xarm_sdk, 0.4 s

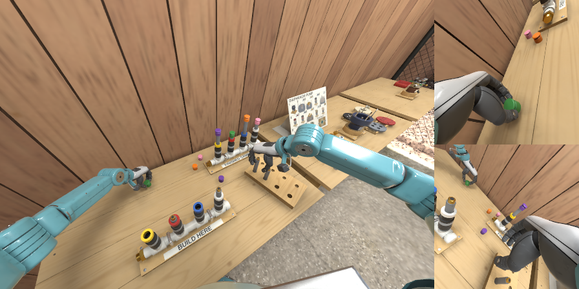R 450 -237 253, 0 0 -100, 88 47 0, 36, tips 15 21 124, 22 72 125, 4 72 125. L 599 272 46, 1 0 -100, -94 34 -1, 23, tips 15 -25 124, 21 -63 125, 4 -64 125. Base. Camera 122 -14 702, 72 -13 -68, -17 -98 0
right.set_servo_cartesian([450.3, -237.4, 253.5, -179.9, 0.0, 118.1])
right.set_gripper_position(318)
right.move_thumb(14.7, 21.1, 123.9)
right.move_index(21.5, 71.7, 125.4)
right.move_middle(3.8, 72.4, 125.3)
left.set_servo_cartesian([598.5, 272.4, 46.1, -179.5, 0.5, -110.1])
left.set_gripper_position(208)
left.move_thumb(15.0, -25.0, 124.3)
left.move_index(20.9, -63.3, 124.9)
left.move_middle(3.8, -63.6, 124.8)
base.move(0.0, 0.0, 0.0)

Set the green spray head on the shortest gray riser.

right.set_servo_cartesian([450.2, -237.4, 253.6, -179.9, 0.0, 118.1])
right.set_gripper_position(322)
right.move_thumb(14.9, 20.1, 124.0)
right.move_index(21.5, 71.7, 125.3)
right.move_middle(3.9, 72.5, 125.2)
left.set_servo_cartesian([555.8, 244.1, 116.8, -179.3, 0.2, -118.1])
left.set_gripper_position(76)
left.move_thumb(16.0, -39.0, 120.8)
left.move_index(20.9, -54.8, 122.5)
left.move_middle(4.1, -60.1, 123.6)
base.move(0.0, -0.1, 0.0)
